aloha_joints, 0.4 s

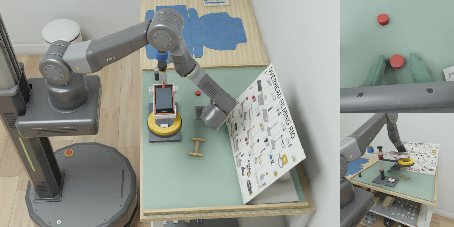R joints 14 70 66 52 70 46, 599 -1 24, 0 76 -65, 100 0 0, 41. Torso joints 483. Base. Camera 411 -1125 1285, 2 66 -75, 100 -4 -1
[0.236, 1.216, 1.159, 0.910, 1.223, 0.794, 0.38, 0.483, 0.000, 0.000, 0.000]

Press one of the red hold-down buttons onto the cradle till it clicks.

[0.232, 1.193, 1.171, 0.895, 1.225, 0.812, 0.42, 0.483, 0.000, 0.000, 0.000]
